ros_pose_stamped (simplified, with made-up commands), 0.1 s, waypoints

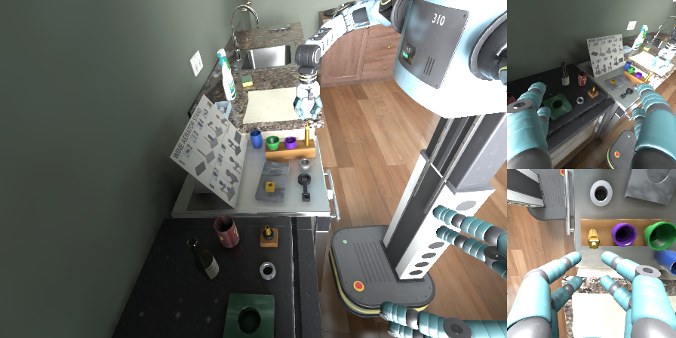R 333 -252 180, 0 0 -100, 100 -3 0, 24, tips 19 -20 131, 19 20 131, -19 20 131, -19 -20 131. L 323 466 400, 64 -68 -36, -69 -71 11, 112, tips 19 66 131, 19 -66 131, -19 -66 131, -19 66 131. Base. Camera 470 578 677, 11 -73 -67, -99 -1 -15
right_pose: {position: {x: 0.3333, y: -0.2519, z: 0.1804}, orientation: {x: 0.719, y: 0.695, z: 0.000, w: 0.000}}
right_gripper: {position: 0.0243}
right_thumb: {thumb_x: 0.0186, thumb_y: -0.0203, thumb_z: 0.1312}
right_index: {index_x: 0.0186, index_y: 0.0202, index_z: 0.1312}
right_middle: {middle_x: -0.0186, middle_y: 0.0202, middle_z: 0.1312}
right_ring: {ring_x: -0.0186, ring_y: -0.0202, ring_z: 0.1312}
left_pose: {position: {x: 0.3231, y: 0.4657, z: 0.3999}, orientation: {x: 0.776, y: -0.282, z: 0.503, w: 0.255}}
left_gripper: {position: 0.1117}
left_thumb: {thumb_x: 0.0186, thumb_y: 0.0661, thumb_z: 0.1310}
left_index: {index_x: 0.0186, index_y: -0.0662, index_z: 0.1310}
left_middle: {middle_x: -0.0186, middle_y: -0.0662, middle_z: 0.1310}
left_ring: {ring_x: -0.0186, ring_y: 0.0662, ring_z: 0.1310}
base: {forward: 0.0000, left: 0.0000, turn_left: 0.000}

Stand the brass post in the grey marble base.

right_pose: {position: {x: 0.3352, y: -0.2486, z: 0.1742}, orientation: {x: 0.720, y: 0.694, z: 0.003, w: -0.002}}
right_thumb: {thumb_x: 0.0186, thumb_y: -0.0205, thumb_z: 0.1312}
right_index: {index_x: 0.0186, index_y: 0.0205, index_z: 0.1313}
right_middle: {middle_x: -0.0186, middle_y: 0.0205, middle_z: 0.1313}
right_ring: {ring_x: -0.0186, ring_y: -0.0205, ring_z: 0.1313}
left_pose: {position: {x: 0.3229, y: 0.4656, z: 0.3999}, orientation: {x: 0.776, y: -0.282, z: 0.503, w: 0.254}}
base: {forward: 0.0007, left: -0.0001, turn_left: 0.000}
